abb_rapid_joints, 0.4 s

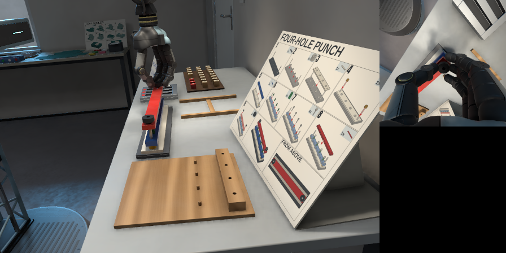R joints -26 40 -13 119 23 23 -50, 600 150 118, 0 1 -100, 71 70 1, 23, tips 0 -22 175, 30 14 177, 0 25 179, -30 15 176. Torso joints 591. Base. Camera 768 -801 360, -6 91 -40, 100 4 -8
MoveAbsJ [-26.2,40.2,-13.0,119.2,22.9,22.6,-49.5], vmax, fine, tool0;
g_MoveTo 23.1;
Set_thumb [0.0,-21.8,175.3];
Set_index [30.3,13.7,176.7];
Set_middle [0.0,24.7,179.0];
Set_ring [-30.3,14.9,176.2];
Set_torso [590.6];
Set_base [0.0,0.0,0.0];

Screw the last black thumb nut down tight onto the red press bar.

MoveAbsJ [-35.9,42.3,-24.5,119.4,40.1,25.8,-15.2], vmax, fine, tool0;
g_MoveTo 8.6;
Set_thumb [0.0,-18.8,174.3];
Set_index [30.3,15.7,177.7];
Set_middle [0.0,16.7,177.1];
Set_ring [-30.3,17.2,177.4];
Set_base [0.1,0.0,0.0];
